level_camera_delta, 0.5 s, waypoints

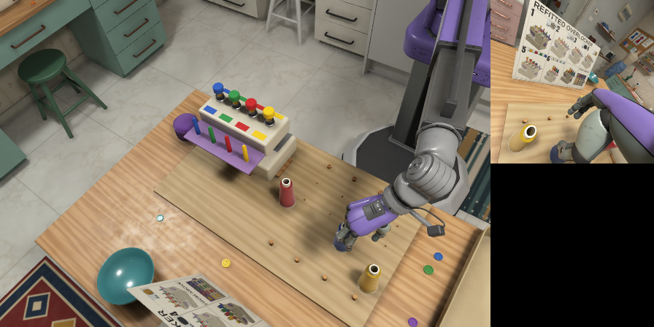R 167 848 367, 0 100 1, -98 0 -19, 49, tips 15 15 122, 24 79 123, 6 80 122, -9 31 78, -18 32 70. Base. Camera 1037, -9 81 58, 99 11 0

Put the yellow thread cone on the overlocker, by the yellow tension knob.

R531541456499481499499t500500500i500499500r500500499l500500501 B500500500
